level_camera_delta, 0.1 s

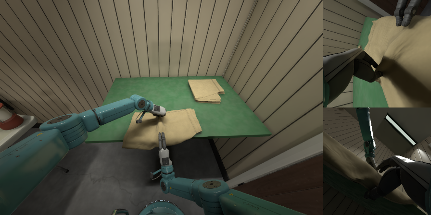R -4 575 312, -12 8 99, -1 -100 8, 78, tips 15 0 124, 21 93 125, 4 94 125. L -14 537 461, -1 91 42, -100 0 -3, 0, tips 15 -40 123, 16 -58 124, 6 -45 63. Base. Head 0 45. Camera 564, 0 71 71, 100 0 0

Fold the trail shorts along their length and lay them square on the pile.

R500497499500500500490t500504500i500495500m500496500 L500500500t504473487i505527486m500500500 E499500
